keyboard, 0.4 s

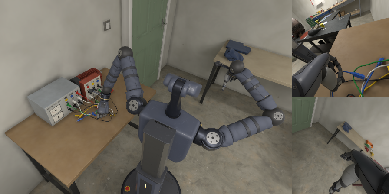R 569 711 929, 0 100 0, 49 0 87, 96, tips 15 -12 123, 21 106 124, 4 106 125, -13 107 122, -28 104 102. L -278 1043 881, -21 98 -1, -3 0 100, 0, tips 18 -39 107, 20 -51 109, 6 -43 64, -10 -41 58, -21 -41 52. Base. Camera 1107, 4 68 73, 100 -7 0

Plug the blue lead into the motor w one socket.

L> d2 f19 s28 q8 middle 0 -1 0 ring -1 -1 -2
